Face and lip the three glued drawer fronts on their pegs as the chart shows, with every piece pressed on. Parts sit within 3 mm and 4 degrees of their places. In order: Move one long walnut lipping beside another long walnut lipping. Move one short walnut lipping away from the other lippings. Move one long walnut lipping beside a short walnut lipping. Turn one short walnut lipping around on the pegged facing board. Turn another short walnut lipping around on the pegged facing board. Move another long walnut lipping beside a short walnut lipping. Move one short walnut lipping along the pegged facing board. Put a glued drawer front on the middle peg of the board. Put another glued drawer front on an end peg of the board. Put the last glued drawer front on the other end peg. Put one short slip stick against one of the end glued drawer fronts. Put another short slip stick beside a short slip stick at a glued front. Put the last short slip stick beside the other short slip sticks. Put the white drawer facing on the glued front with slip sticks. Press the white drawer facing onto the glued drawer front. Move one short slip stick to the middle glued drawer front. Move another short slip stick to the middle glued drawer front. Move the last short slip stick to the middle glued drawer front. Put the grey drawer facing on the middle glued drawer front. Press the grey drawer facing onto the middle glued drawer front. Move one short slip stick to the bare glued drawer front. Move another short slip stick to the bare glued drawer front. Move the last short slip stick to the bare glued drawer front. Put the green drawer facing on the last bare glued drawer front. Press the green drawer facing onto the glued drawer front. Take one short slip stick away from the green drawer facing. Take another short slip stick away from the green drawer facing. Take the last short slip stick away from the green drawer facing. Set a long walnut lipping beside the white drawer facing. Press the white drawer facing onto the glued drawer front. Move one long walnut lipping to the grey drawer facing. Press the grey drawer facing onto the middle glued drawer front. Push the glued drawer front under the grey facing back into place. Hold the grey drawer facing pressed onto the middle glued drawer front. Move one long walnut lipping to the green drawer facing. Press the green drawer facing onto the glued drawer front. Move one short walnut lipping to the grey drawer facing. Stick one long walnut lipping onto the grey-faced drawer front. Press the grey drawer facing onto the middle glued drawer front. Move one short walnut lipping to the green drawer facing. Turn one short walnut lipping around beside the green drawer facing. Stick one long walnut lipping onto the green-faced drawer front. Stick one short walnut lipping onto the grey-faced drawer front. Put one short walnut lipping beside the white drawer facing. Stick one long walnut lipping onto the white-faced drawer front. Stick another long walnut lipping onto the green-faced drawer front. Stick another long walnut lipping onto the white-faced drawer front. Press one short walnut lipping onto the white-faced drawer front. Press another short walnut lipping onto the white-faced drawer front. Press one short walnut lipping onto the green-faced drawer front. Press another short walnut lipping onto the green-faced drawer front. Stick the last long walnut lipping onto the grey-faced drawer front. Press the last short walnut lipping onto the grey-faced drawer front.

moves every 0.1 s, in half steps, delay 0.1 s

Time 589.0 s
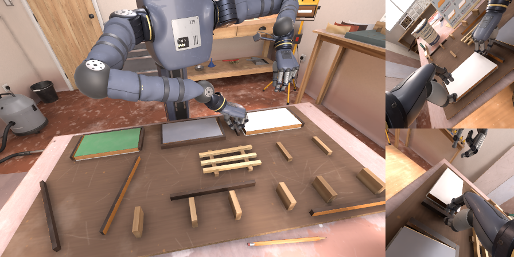C539 R536611387514599502598486514009t515536624i524560625m505560625r490543556l478542551e436542354 L581583415499600499501501600031t515476624i524430625m506430625r490460566l479461560e614521512

Rt500489500i500508500m500508500r500496504l501497503
Rr500499505l500499504
Ri500503500m501506500r500499503l500499503
Rm501506501r500501505l500499506
